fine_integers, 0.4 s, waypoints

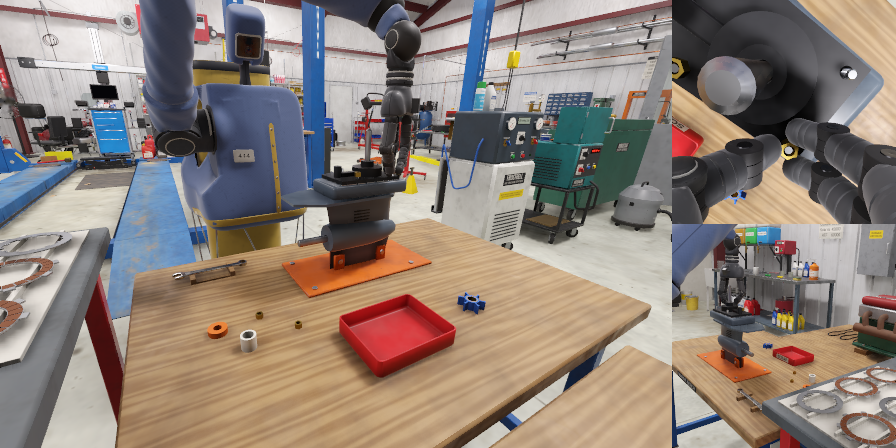R 629 185 268, -1 0 -100, -55 84 0, 1, tips 0 -13 177, 15 11 178, -15 10 178. Camera 1212 -310 384, -81 48 -33, 50 87 2
62944,18455,26777,8941,-29996,19,121,0,-1341,17670,1517,1063,17784,-1517,997,17834

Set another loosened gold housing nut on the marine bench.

62948,18529,27426,9097,-30027,40,0,0,-866,17460,1517,869,17692,-1517,694,17644
